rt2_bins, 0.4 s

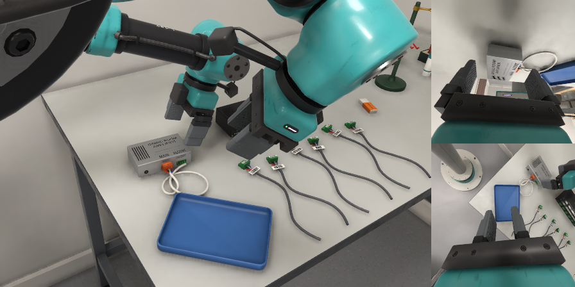R 626 -201 270, -19 53 -83, 73 64 24, 31. L 763 73 76, -33 11 -94, -31 -95 0, 94. Camera 293 -460 574, 58 54 -61, 71 -71 5

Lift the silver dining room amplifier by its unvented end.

0 128 128 128 128 128 128 170 125 128 96 128 128 128 0
